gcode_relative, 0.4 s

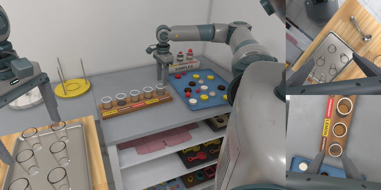R 442 -575 110, 0 0 -100, 72 -69 0, 54. L 550 112 315, 0 0 -100, 0 100 0, 128. Base. Camera 182 308 637, 33 -76 -56, -93 -37 -4

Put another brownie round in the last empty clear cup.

T1 G91 G1 X-71.2 Y-54.5 Z-4.7
